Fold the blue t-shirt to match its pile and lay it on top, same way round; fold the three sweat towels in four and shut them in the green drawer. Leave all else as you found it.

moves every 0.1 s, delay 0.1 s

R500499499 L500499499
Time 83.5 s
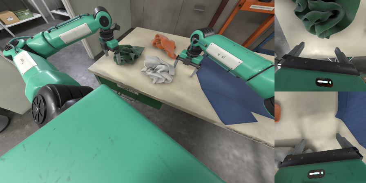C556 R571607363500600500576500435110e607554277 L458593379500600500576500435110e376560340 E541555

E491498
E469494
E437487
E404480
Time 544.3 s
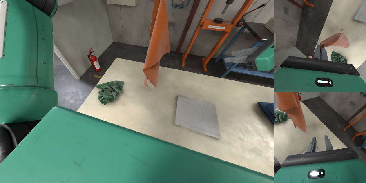C555 R593557337477562575575463555030e658547223 L517515378522582553494556417003e421512344 E517554

hold
hold
hold
hold
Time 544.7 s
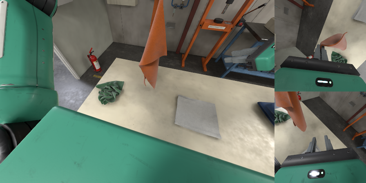C555 R593557337477562575575463555030e658547223 L517515378522582553494556417003e421512344 E517554

hold
hold
hold
hold
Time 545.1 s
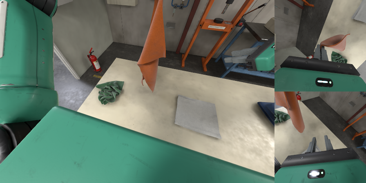C555 R593557337477562575575463555030e658547223 L517515378522582553494556417003e421512344 E517554

hold
hold
hold
hold
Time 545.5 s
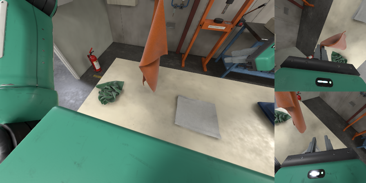C555 R593557337477562575575463555030e658547223 L517515378522582553494556417003e421512344 E517554

hold
hold
hold
hold
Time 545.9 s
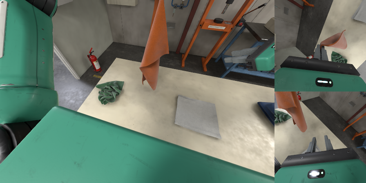C555 R593557337477562575575463555030e658547223 L517515378522582553494556417003e421512344 E517554

hold
hold
hold
hold
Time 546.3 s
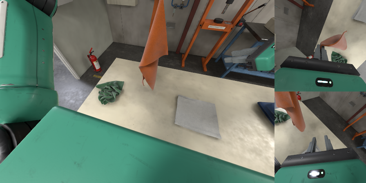C555 R593557337477562575575463555030e658547223 L517515378522582553494556417003e421512344 E517554

hold
hold
hold
hold
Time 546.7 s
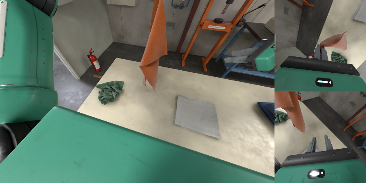C555 R593557337477562575575463555030e658547223 L517515378522582553494556417003e421512344 E517554

hold
hold
hold
hold
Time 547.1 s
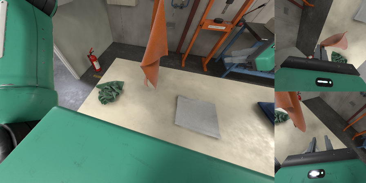C555 R593557337477562575575463555030e658547223 L517515378522582553494556417003e421512344 E517554

hold
hold
hold
hold
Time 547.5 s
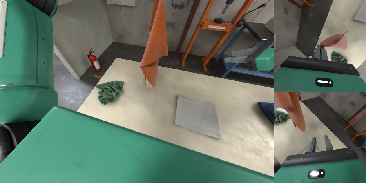C555 R593557337477562575575463555030e658547223 L517515378522582553494556417003e421512344 E517554

hold
hold
hold
hold
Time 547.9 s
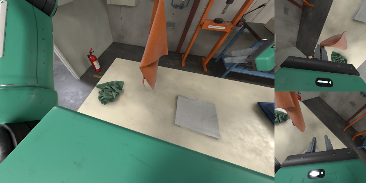C555 R593557337477562575575463555030e658547223 L517515378522582553494556417003e421512344 E517554

hold
hold
hold
hold
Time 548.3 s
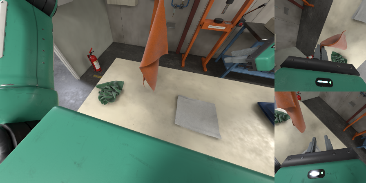C555 R593557337477562575575463555030e658547223 L517515378522582553494556417003e421512344 E517554

hold
hold
hold
hold
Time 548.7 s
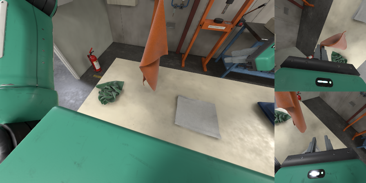C555 R593557337477562575575463555030e658547223 L517515378522582553494556417003e421512344 E517554

hold
hold
hold
hold
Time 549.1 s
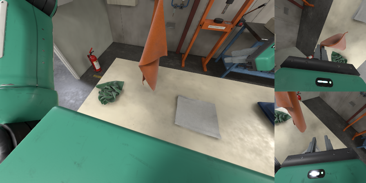C555 R593557337477562575575463555030e658547223 L517515378522582553494556417003e421512344 E517554

hold
hold
hold
R497500500501499500500 L498500499
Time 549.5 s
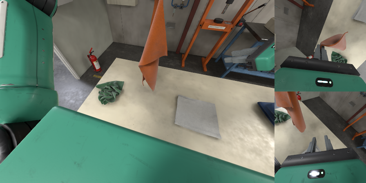C555 R593557337477562575575463555030e658547223 L517515378522582553494556417003e421512344 E517554

R493505501500496502500 L498503499500502501500
R488510502500494505500 L499506499500503502500
R486512504500493506500 L499508500499504503500
R486512504500492505500 L499508500499504503500
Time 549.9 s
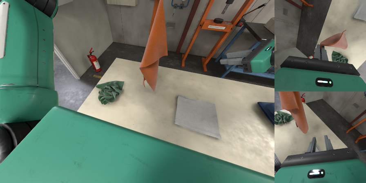C555 R589561338469561573573466559030e658548223 L517517378522582552490555417003e421512344 E517554

R486512503500492505500 L499508500500504503500
R486512503500492506500 L498508500500505503500
R486513503499492506500e500504507 L498508499499505503500
R486513503499492506500e500502507 L499508499499504504500
